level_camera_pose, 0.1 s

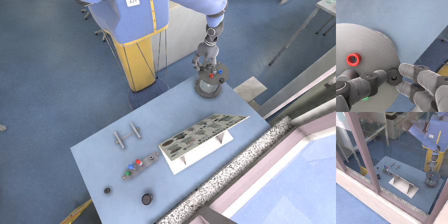R 212 728 643, 0 100 1, -94 -1 35, 16, tips 0 -19 176, 15 20 177, -15 18 178. Base. Camera 922, 0 90 43, 100 0 0
R553682411500600501406499535016t500500500i500500500m500500500 B500500500

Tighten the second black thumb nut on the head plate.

R553682410500600501429499570001t500518493i500487495m500486495
